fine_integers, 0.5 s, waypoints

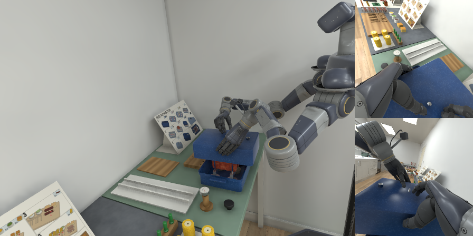R 524 80 211, -37 53 -77, 24 85 47, 75, tips 14 -2 124, 24 88 125, 6 88 125, -10 40 66, -22 39 60. L 499 208 212, 57 -39 -72, -24 -92 31, 96, tips 15 13 122, 22 -106 124, 4 -106 125, -13 -107 122, -28 -104 102. Base. Camera 186 1110 694, 50 -80 -33, -86 -49 -13
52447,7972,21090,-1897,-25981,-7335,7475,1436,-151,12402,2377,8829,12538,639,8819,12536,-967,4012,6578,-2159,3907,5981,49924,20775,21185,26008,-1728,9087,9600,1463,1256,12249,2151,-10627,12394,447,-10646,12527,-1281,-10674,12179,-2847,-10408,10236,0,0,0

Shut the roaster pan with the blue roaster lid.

52145,9048,17035,-1916,-25860,-7693,5812,2137,3738,11902,2374,8847,12537,658,8874,12535,-969,4015,6560,-2143,3908,5991,49917,19359,16956,25670,-1941,9043,8905,1469,1185,12284,2050,-9122,12790,549,-8347,12526,-1305,-10509,12165,-2933,-10610,10034,10,-14,3
